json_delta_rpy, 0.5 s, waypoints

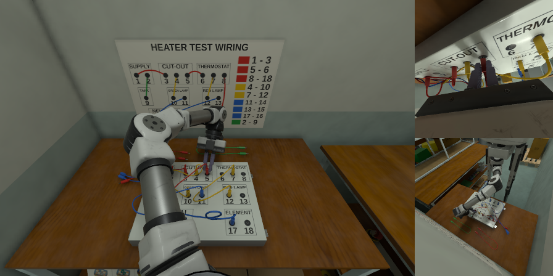R 719 0 79, -63 17 -76, -26 -97 -1, 12. Base. Head 0 39. Camera 254 0 614, 78 0 -63, 0 -100 0

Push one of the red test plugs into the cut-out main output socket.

{"arm": {"position": {"x": -0.9, "y": 0.8, "z": -17.4}, "rotation": {"roll": 0.1, "pitch": -0.1, "yaw": 0.0}, "grip": 0.00}, "base": {"forward": -0.6, "left": -0.3, "turn_left": 0.0}}
